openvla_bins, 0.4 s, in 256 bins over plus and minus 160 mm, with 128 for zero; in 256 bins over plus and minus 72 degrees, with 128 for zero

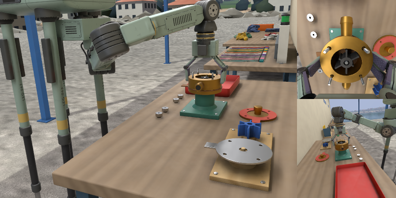R 207 -65 1014, 5 96 28, 91 8 -41, 116. Base. Camera 350, -5 -96 -29

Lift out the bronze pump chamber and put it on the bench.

127 99 119 128 128 128 212 128 128 128
